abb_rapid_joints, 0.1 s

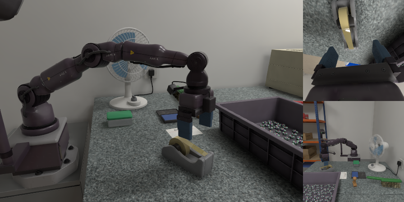R joints 29 57 -8 39 5 81 -156, 490 -304 117, 3 -4 -100, 85 53 0, 94. Camera 253 -760 361, 22 92 -32, 97 -23 0
MoveAbsJ [28.7,57.3,-7.7,39.3,5.3,81.0,-155.7], vmax, fine, tool0;
g_MoveTo 94.0;

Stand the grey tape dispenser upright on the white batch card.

MoveAbsJ [30.6,60.2,-8.7,34.8,4.6,78.8,-154.9], vmax, fine, tool0;
